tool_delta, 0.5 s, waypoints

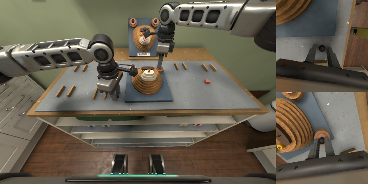R 115 282 428, 0 100 0, 25 0 97, 16. L -98 328 257, 0 100 1, -25 1 -97, 31. Base. Head 0 50. Camera 352, 0 77 64, 100 0 0

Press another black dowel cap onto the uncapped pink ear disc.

R500500502500500500484 L500500501500500500500 B500500500
